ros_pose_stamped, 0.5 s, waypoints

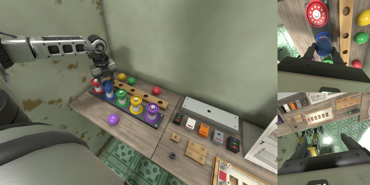R 263 -307 1211, 0 0 -100, 0 -100 0, 110. L 388 424 928, 0 0 -100, 92 -39 0, 51. Base. Head 33 46. Camera 105 42 1319, 59 38 -71, 55 -84 0
right_pose: {position: {x: 0.2625, y: -0.3071, z: 1.2109}, orientation: {x: -1.000, y: 0.000, z: -0.002, w: 0.001}}
right_gripper: {position: 0.1100}
left_pose: {position: {x: 0.3882, y: 0.4236, z: 0.9275}, orientation: {x: 0.832, y: 0.554, z: 0.003, w: 0.000}}
left_gripper: {position: 0.0514}
base: {forward: 0.0000, left: 0.0000, turn_left: 0.000}
head: {pan: 0.578, tilt: 0.798}

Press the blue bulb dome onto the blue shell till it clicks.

right_pose: {position: {x: 0.2648, y: -0.3052, z: 1.2113}, orientation: {x: -1.000, y: 0.000, z: 0.000, w: 0.000}}
left_pose: {position: {x: 0.3875, y: 0.4247, z: 0.9265}, orientation: {x: 0.832, y: 0.555, z: 0.001, w: 0.001}}
left_gripper: {position: 0.0429}
base: {forward: 0.0001, left: 0.0000, turn_left: 0.000}
head: {pan: 0.577, tilt: 0.798}
